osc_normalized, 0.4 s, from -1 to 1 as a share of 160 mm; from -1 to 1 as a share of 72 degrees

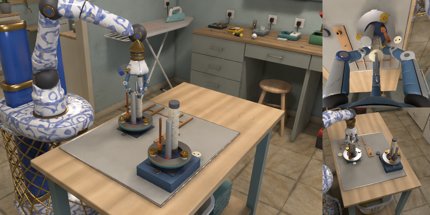R 428 191 1005, -1 -1 -100, -81 59 0, 33, tips 0 -25 146, 22 12 147, -21 12 146. Base. Camera 1227 -717 1538, -53 72 -45, 80 60 1

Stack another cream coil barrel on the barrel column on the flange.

[-0.011, 0.004, 0.227, 0.000, 0.000, -0.072, 0.43, 0.000, -0.031, 0.001, 0.027, 0.017, 0.002, -0.026, 0.019, 0.002, 0.000, 0.000, 0.000]
